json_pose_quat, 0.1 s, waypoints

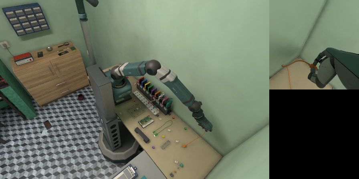R 384 -650 332, 18 4 -98, 19 -98 0, 1, tips 18 35 106, 19 58 108, 6 45 63. Base. Camera -306 -786 1249, 38 57 -73, 84 -55 1
{"arm": {"position": [0.384, -0.650, 0.332], "rotation": [0.009, -0.991, -0.097, -0.089], "gripper": 0.001, "thumb": [0.018, 0.035, 0.106], "index": [0.019, 0.058, 0.108], "middle": [0.006, 0.045, 0.063]}, "base": [0.000, 0.000, 0.000]}

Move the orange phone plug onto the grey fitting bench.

{"arm": {"position": [0.379, -0.647, 0.382], "rotation": [0.009, -0.990, -0.094, -0.101], "gripper": 0.000, "thumb": [0.022, 0.051, 0.096], "index": [0.021, 0.043, 0.098]}}
